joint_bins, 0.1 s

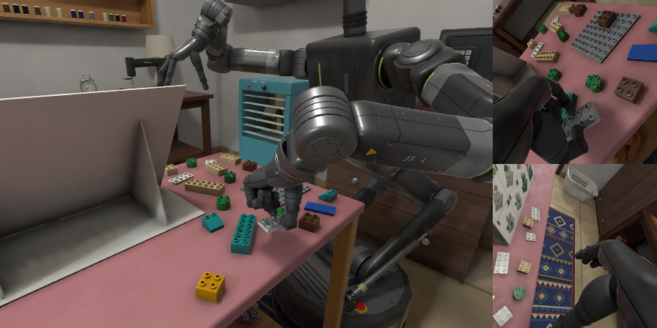R joints 106 43 -67 113 -113 98 -117, 525 -168 233, 0 0 -100, 100 0 0, 96, tips 15 -12 123, 21 106 124, 4 106 125, -13 107 122, -28 104 102. L joints 64 61 -45 90 106 -84 -66, 489 301 45, 1 0 -100, -4 100 0, 8, tips 18 -31 107, 18 -62 109, 6 -45 63, -11 -43 56, -22 -42 51. Torso joints 143. Base. Camera 713 661 317, -39 -85 -36, -91 42 0

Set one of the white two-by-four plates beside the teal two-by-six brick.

128 128 128 128 128 128 128 255 128 128 128 128 128 128 128 128 128 128 128 128 128 128 128 127 128 128 129 128 129 128 0 128 128 128 128 128 128 128 128 128 128 128 128 128 128 128 128 128 128 128
